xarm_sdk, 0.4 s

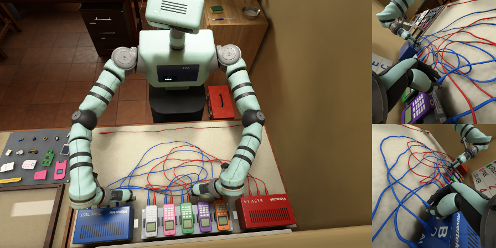R 620 -231 53, 0 0 -100, -1 100 0, 5, tips 12 30 105, 19 47 105, 4 47 105. L 617 55 53, 0 0 -100, 0 100 0, 5, tips 12 -31 104, 20 -48 106, 5 -49 105. Base. Camera 786 -40 892, -51 7 -86, 8 100 4
right.set_servo_cartesian([619.9, -231.0, 53.3, 179.9, -0.1, -179.6])
right.set_gripper_position(53)
right.move_thumb(11.8, 29.6, 104.8)
right.move_index(19.4, 47.0, 105.4)
right.move_middle(4.3, 47.4, 105.3)
left.set_servo_cartesian([617.3, 54.9, 53.2, -180.0, -0.1, -179.8])
left.set_gripper_position(56)
left.move_thumb(12.4, -30.6, 104.3)
left.move_index(20.4, -48.3, 105.8)
left.move_middle(4.8, -48.8, 104.8)
base.move(0.0, 0.0, 0.0)

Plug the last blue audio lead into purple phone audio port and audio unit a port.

right.set_servo_cartesian([626.2, -232.4, 53.6, 179.9, -0.2, -181.6])
right.set_gripper_position(0)
right.move_thumb(13.5, 46.9, 98.7)
right.move_index(17.6, 37.3, 101.5)
right.move_middle(5.3, 39.4, 101.3)
left.set_servo_cartesian([626.3, 57.2, 53.2, -179.9, -0.8, -178.6])
left.set_gripper_position(0)
left.move_thumb(13.7, -45.4, 99.1)
left.move_index(18.4, -40.5, 103.0)
left.move_middle(4.5, -41.9, 101.7)
base.move(0.2, 0.0, 0.0)
